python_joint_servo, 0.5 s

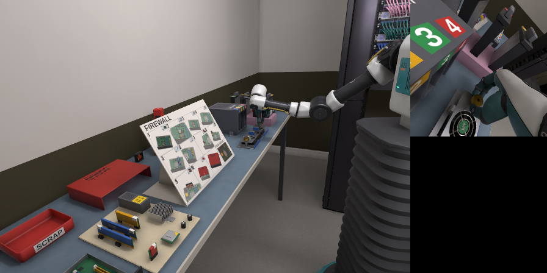R joints 39 23 60 -19 -101 88, 493 -535 52, 0 0 -100, -28 -96 0, 18, tips 16 30 124, 24 62 125, 6 64 125, -9 41 58, -21 41 52. Torso joints 395. Base. Camera 563 857 479, 18 -92 -34, -98 -16 -6
arm.servo_j([0.682, 0.404, 1.049, -0.338, -1.760, 1.528])
arm.gripper.move(0.018)
arm.move_thumb(0.016, 0.030, 0.124)
arm.move_index(0.024, 0.062, 0.125)
arm.move_middle(0.006, 0.064, 0.125)
arm.move_ring(-0.009, 0.041, 0.058)
arm.move_little(-0.021, 0.041, 0.052)
torso.move(0.395)
base.move(0.000, 0.000, 0.000)

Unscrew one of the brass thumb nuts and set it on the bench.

arm.servo_j([0.284, 0.700, 1.547, 0.275, -1.329, 0.716])
arm.gripper.move(0.002)
arm.move_thumb(0.015, 0.046, 0.119)
arm.move_index(0.022, 0.052, 0.122)
arm.move_middle(0.006, 0.055, 0.122)
arm.move_ring(-0.010, 0.042, 0.056)
arm.move_little(-0.021, 0.042, 0.051)
